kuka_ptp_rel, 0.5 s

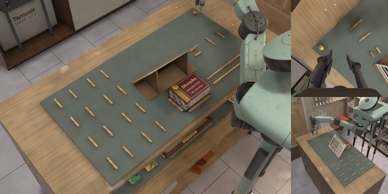R joints 62 107 -83 45 -82 107 -57, 745 -404 142, 0 0 -100, -68 73 -1, 42. Torso joints 600. Base. Camera 20 752 1198, 41 -44 -80, -73 -68 -1

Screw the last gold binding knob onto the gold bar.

PTP_REL {A1 -0.08, A2 -0.03, A3 -0.04, A4 -0.12, A5 -0.03, A6 -0.02, A7 -0.05}
SET_base({forward 5.4, left -41.1, turn_left -0.12})
